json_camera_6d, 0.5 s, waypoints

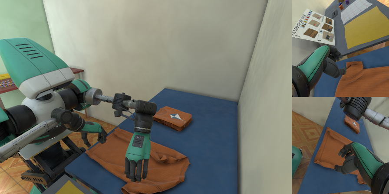R -243 211 704, 0 91 41, 71 -29 64, 37, tips 15 21 125, 21 73 125, 4 73 125, -12 74 122, -28 75 109. L -41 257 531, 0 91 42, 25 -41 88, 37, tips 15 -21 124, 21 -73 125, 4 -73 125, -12 -74 121, -28 -75 109. Base. Camera 585, 1 -91 -41
{"right": {"position": [-0.243, 0.211, 0.704], "rotation": [-0.705, -0.290, 0.647, 0.710, -0.293, 0.641], "gripper": 0.037, "thumb": [0.015, 0.021, 0.125], "index": [0.021, 0.073, 0.125], "middle": [0.004, 0.073, 0.125], "ring": [-0.012, 0.074, 0.122], "little": [-0.028, 0.075, 0.109]}, "left": {"position": [-0.041, 0.257, 0.531], "rotation": [-0.969, -0.104, 0.226, 0.249, -0.405, 0.880], "gripper": 0.037, "thumb": [0.015, -0.021, 0.124], "index": [0.021, -0.073, 0.125], "middle": [0.004, -0.073, 0.125], "ring": [-0.012, -0.074, 0.121], "little": [-0.028, -0.075, 0.109]}, "base": [0.000, 0.000, 0.000]}

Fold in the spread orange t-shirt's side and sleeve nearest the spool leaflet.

{"right": {"position": [-0.253, 0.231, 0.715], "rotation": [-0.708, -0.292, 0.643, 0.706, -0.272, 0.654], "gripper": 0.037, "thumb": [0.015, 0.020, 0.124], "index": [0.021, 0.073, 0.125], "middle": [0.004, 0.073, 0.125], "ring": [-0.013, 0.073, 0.122], "little": [-0.028, 0.075, 0.110]}, "left": {"position": [-0.044, 0.295, 0.536], "rotation": [-0.949, -0.130, 0.288, 0.316, -0.394, 0.863], "gripper": 0.015, "thumb": [0.016, -0.032, 0.122], "index": [0.021, -0.066, 0.124], "middle": [0.004, -0.070, 0.124], "ring": [-0.012, -0.072, 0.121], "little": [-0.028, -0.073, 0.109]}, "base": [0.000, 0.000, 0.000]}
